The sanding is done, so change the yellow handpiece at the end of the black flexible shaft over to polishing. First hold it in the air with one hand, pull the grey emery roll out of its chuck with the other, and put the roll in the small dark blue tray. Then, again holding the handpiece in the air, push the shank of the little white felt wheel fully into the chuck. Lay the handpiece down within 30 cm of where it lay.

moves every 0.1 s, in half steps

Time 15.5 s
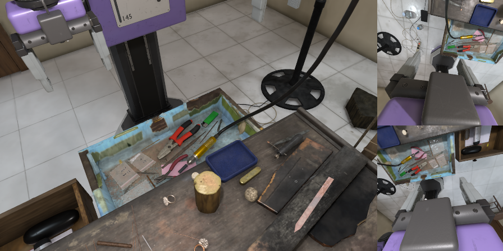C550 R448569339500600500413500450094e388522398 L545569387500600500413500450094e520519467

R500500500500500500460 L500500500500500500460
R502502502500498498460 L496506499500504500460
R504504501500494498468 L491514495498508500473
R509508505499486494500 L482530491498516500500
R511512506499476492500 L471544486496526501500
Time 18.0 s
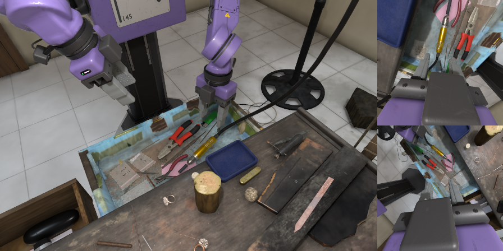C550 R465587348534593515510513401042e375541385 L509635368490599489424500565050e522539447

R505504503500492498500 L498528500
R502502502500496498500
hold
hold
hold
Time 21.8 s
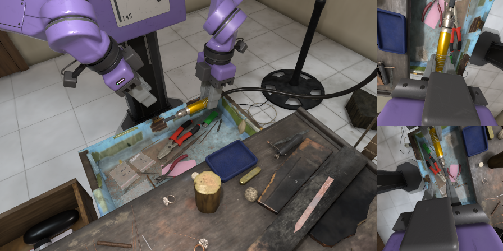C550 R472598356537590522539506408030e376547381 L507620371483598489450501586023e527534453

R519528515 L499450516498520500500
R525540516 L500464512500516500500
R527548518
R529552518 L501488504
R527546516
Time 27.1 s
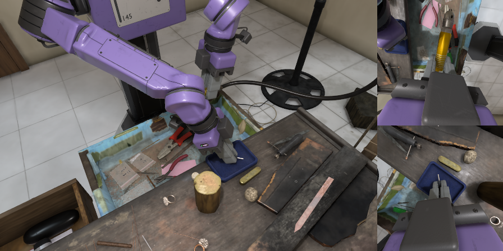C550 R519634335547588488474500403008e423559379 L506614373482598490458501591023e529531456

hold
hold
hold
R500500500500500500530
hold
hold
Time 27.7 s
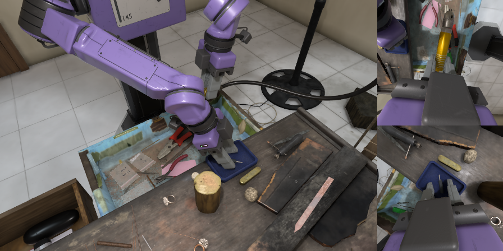C550 R519634335547588488474500403038e423560379 L506614373482598490458501591023e529531456

hold
R500490502
R498476502
R492450501500502500500
R484418499500506500500e472458504
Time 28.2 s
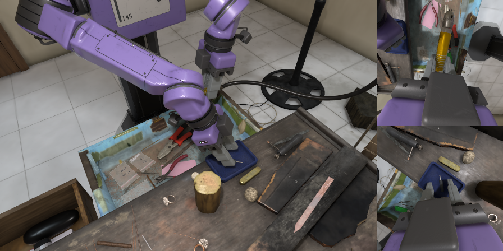C550 R519630335547588487474500403038e422558379 L506614373482598490458501591023e529531456

R465406493498516498500
R439414487497530496500
R416434481497540496500
R405454477499548494500
R405468477499548494500
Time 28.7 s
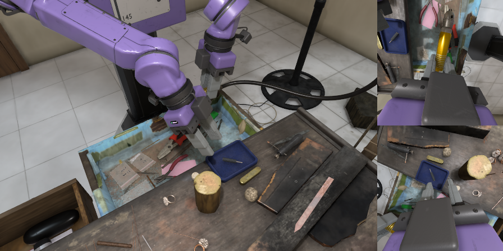C550 R505615332545586475452499412038e411543382 L506614373482598490458501591023e529531456

R411478478497544494500
R426492479497538496500
R444508479498530498500
R467520481500522498500e501490508
R483526484e506504499
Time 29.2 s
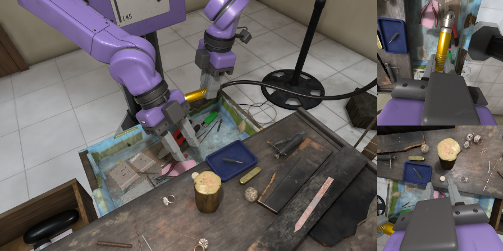C550 R493615327540584464434500425038e406534387 L506614373482598490458501591023e529531456

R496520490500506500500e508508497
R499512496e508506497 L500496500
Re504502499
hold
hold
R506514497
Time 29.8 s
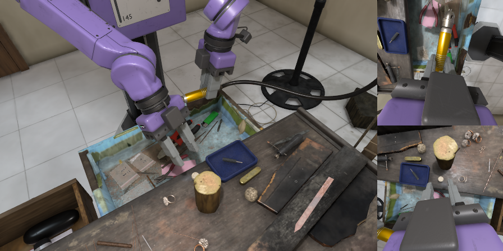C550 R493617326539584464432500426038e407535387 L506614373482598490458501591023e529532456

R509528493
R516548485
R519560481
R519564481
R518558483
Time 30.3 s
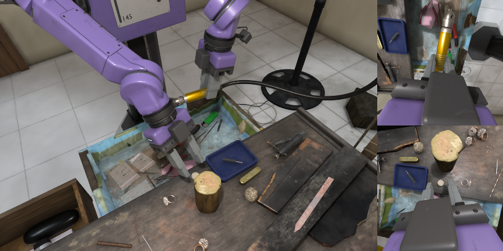C550 R496626323539585464432500426038e412540384 L506614373482598490458501591023e529532457

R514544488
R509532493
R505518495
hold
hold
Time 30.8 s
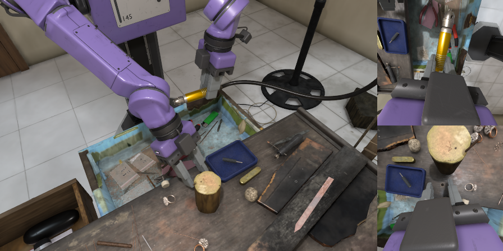C550 R498633322539585464432500426038e416545383 L506614373482598490458501591023e529532456

hold
hold
R496488503500500500496
R493476505500502500500
R481458507505506503500e479478505
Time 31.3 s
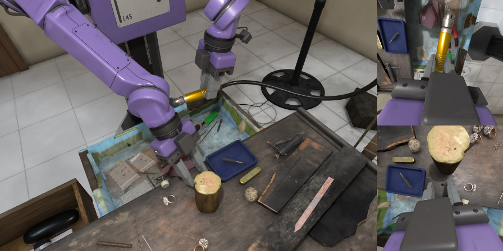C550 R497632322539584464432500426034e415544383 L506614373482598490458501591023e529532456

R471450507511512508500e475476506
R462454502518518513500e478486501
R457462495525524516500
R454474493527528520500
R456482491530528522500
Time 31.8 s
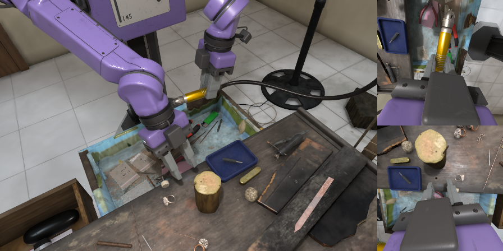C550 R490623322528591470423502436034e412541383 L506614373482598490458501591023e529531456

R458484490528528522500
R460486490527528520500
R462486492525526518500
R467488493523522515500
R471488495518518513500
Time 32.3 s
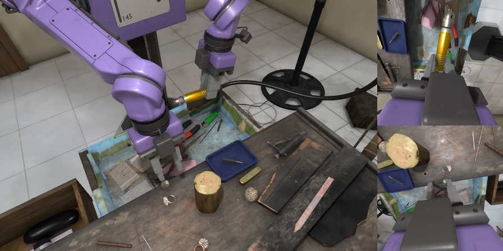C550 R482621320511598484413502451034e416545383 L506614373482598490458501591023e529531456

R477492496516514512500
R481494497511512508500
R488496498507508507500
R492496499505506503500
hold
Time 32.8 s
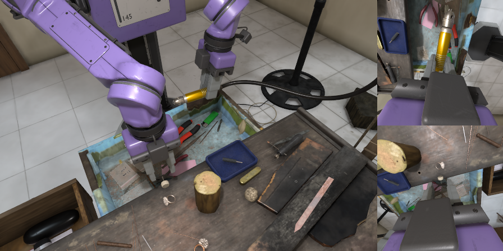C550 R479620319504600492409500459034e419548382 L506614373482598490458501591023e529531456

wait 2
R500500500
hold
R500508500
R500522502
R500542502
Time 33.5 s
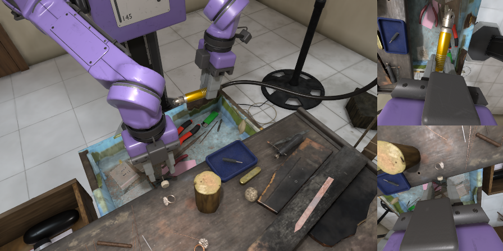C550 R479620319504600492409500459034e419548382 L506614373482598490458501591023e529531456

R502560502
R502570500
R502568500
R500556500
R500542500
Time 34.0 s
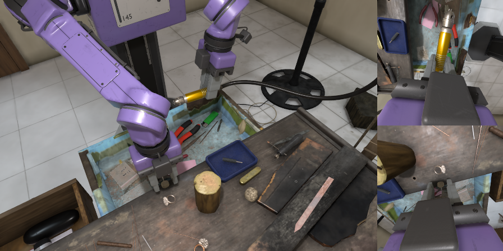C550 R479633319504600492409500459034e421553380 L506614373482598490458501591023e529531456

R500528500
hold
hold
hold
hold
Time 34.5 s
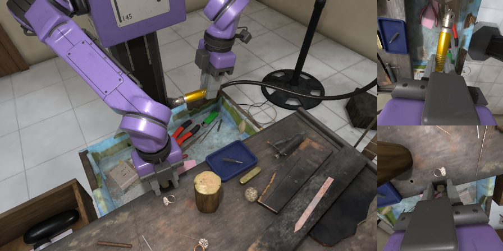C550 R479637319504600492409500459034e421555380 L506614373482598490458501591023e529531456

R500500502500502500466
hold
hold
hold
hold
hold
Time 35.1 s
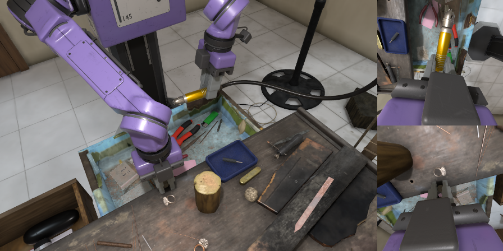C550 R479637319504600492408500460014e421555380 L506614373482598490458501591023e529531456

R500486500 L500496498502496502500
R500468502500502498500 L497496496505490503500
R502442502499506494500e480472503 L495494493507482509500
R504420501498514488500 L494492489512476514500
R506414501497522482500 L494488485515468518500
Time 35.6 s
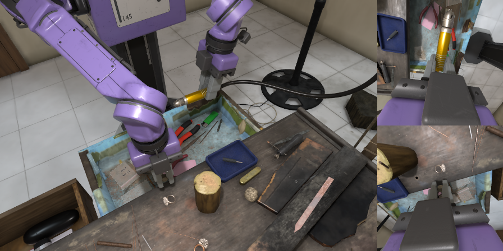C550 R479628319507599491407503464014e419551380 L506613372477597493449494586023e529533455

R511418502498530476500 L491488481518464522500
R514432502498534474500 L491488481520462523500
R516442501498536472500 L491488479520462523500
R516454501497536470500 L491488479520462523500
R516458501497536470500 L490488477520462523500
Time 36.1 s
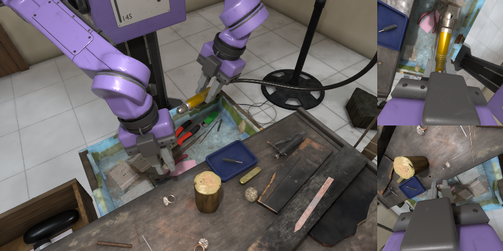C550 R482615319523596486403521486014e412542383 L504611368463593498431473567023e530539450

R516462501497536470500 L490486477520460523500
R514464502497536470500 L491486479518462523500
R515468504497536470500 L491488481518464522500
R517470507497536470500 L493488483515468520500
R518472511496534472500 L494490485515472516500
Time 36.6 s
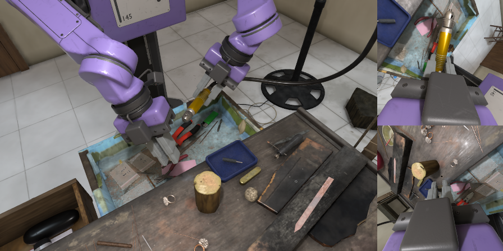C550 R486609320537590476409540510014e407535387 L502609363449586498422455544023e530545447

R517474518496530476500 L496490486512478512500
R518478525497526478500e492468528 L496492490507484509500
R519482531499522482500e496470527 L497494494505488507500
R520490537498516486500 L499496496
R518494540499510492500
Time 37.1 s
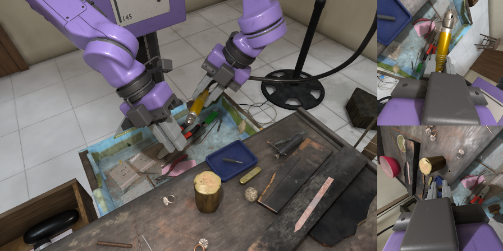C550 R489605325544584468418552523014e405528392 L501608362444583497421448534023e531548446

R514500536
R511500529500502498500
hold
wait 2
R500500502
L500498502
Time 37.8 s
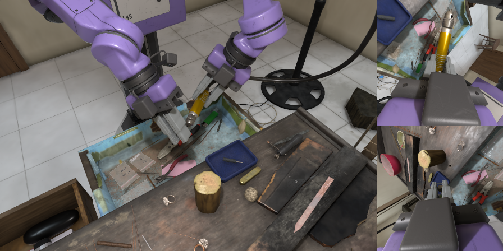C550 R491605330545583467419553524014e407525395 L501608362444583497421448533023e531548446

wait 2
R501498504 L500498500502500500500
R503498508
R506498511
R506500513
R506500515
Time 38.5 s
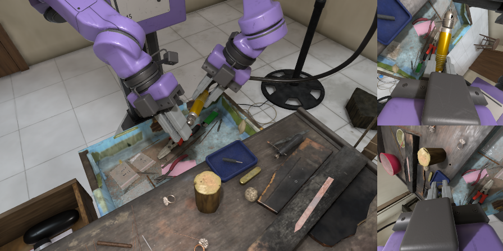C550 R492605331545583467419553524014e407524396 L501608361444583497421448533023e531548446

R504498514
R504498514
R504500514
R506504515
R507502517
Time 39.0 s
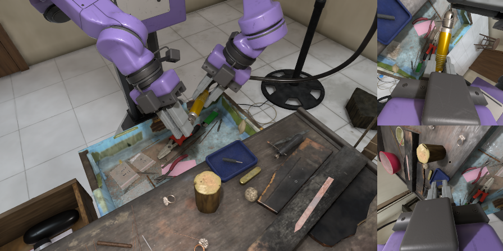C550 R493605333545583467419553525014e408523398 L501608362444583498421448533023e531548446

R507502519 L500496500
R507500519
R507500519
R507500519
R507502521
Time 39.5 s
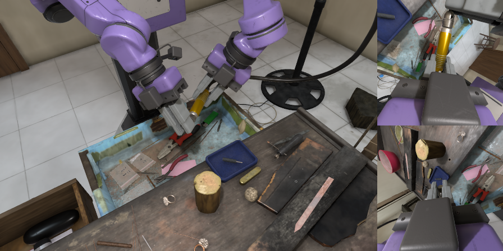C550 R493605335545583466419553525014e409522400 L501608362444583498421448533023e531548446

R507502521
hold
hold
hold
R503500508
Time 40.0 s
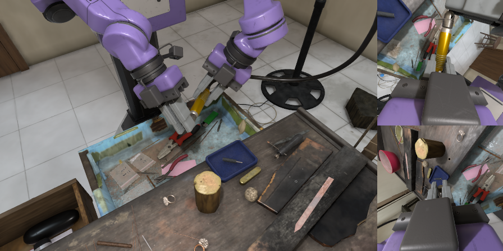C550 R494605336544583465419553525014e410521401 L502609363444583499422448533023e531548446

R500500500
R499498494
R496498490
R497500492
R497500494
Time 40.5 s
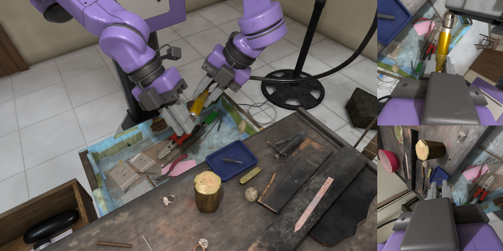C550 R493605335545583467419553524014e409522399 L501608362444583498421448533023e531548446

L502498500498500500500
hold
hold
hold
R498500498500502500526
hold
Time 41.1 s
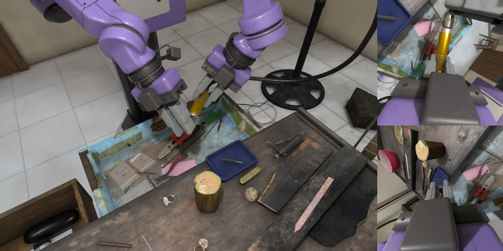C550 R493605335545583467419553525034e408523398 L501608361444583497422448533023e531548446

hold
hold
R500498498 L500498502
R496498486
R489498471
R482496452 L502506502499504496500
